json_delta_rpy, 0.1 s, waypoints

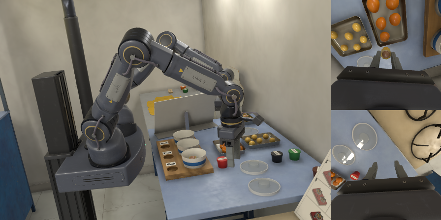R 502 -318 991, 1 0 -100, -50 -86 -1, 49. L 569 144 942, 0 1 -100, -97 25 0, 29. Base. Camera 329 -1271 1472, -3 96 -29, 99 0 -11

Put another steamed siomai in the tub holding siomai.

{"right": {"position": {"x": 0.0, "y": 0.4, "z": 0.2}, "rotation": {"roll": -0.6, "pitch": 0.1, "yaw": 0.3}}, "left": {"position": {"x": -60.3, "y": -79.8, "z": 10.0}, "rotation": {"roll": -0.4, "pitch": 0.2, "yaw": 4.6}, "grip": 0.25}, "base": {"forward": 0.1, "left": -0.1, "turn_left": 0.0}}
